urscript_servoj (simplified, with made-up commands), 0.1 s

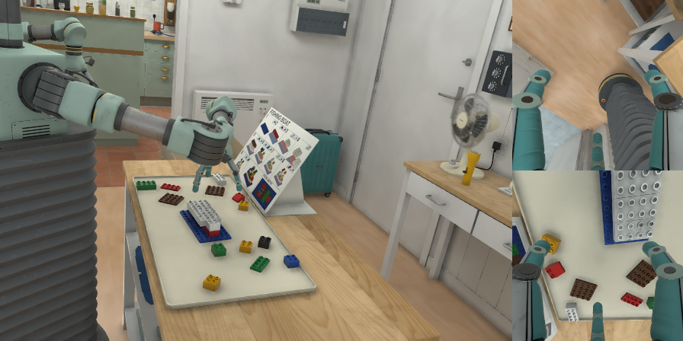R joints 69 53 -69 100 -141 118 64, 489 -320 91, -1 0 -100, -51 86 1, 142, tips 0 -82 146, 68 40 147, -68 40 146. L joints 105 72 -94 109 -124 122 -49, 417 408 230, 0 0 -100, 70 -71 0, 142, tips 0 82 147, 71 -41 147, -71 -41 147. Torso joints 362. Base. Camera -472 -1247 648, 73 58 -35, 65 -75 12
right: servoj([1.1986, 0.9307, -1.2058, 1.7518, -2.4653, 2.0592, 1.1141])
right: rq_move(0)
right: set_thumb([0.000, -0.082, 0.146])
right: set_index([0.068, 0.040, 0.147])
right: set_middle([-0.068, 0.040, 0.146])
left: servoj([1.8357, 1.2526, -1.6321, 1.9097, -2.1614, 2.1296, -0.8570])
left: rq_move(0)
left: set_thumb([0.000, 0.082, 0.147])
left: set_index([0.071, -0.041, 0.147])
left: set_middle([-0.071, -0.041, 0.147])
set_torso([0.362])
set_base([0.000, 0.000, 0.0000])

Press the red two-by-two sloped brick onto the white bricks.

right: servoj([1.2115, 0.8510, -1.1864, 1.6020, -2.5041, 2.0728, 1.2372])
right: set_middle([-0.069, 0.040, 0.146])
set_base([0.000, 0.000, 0.0001])
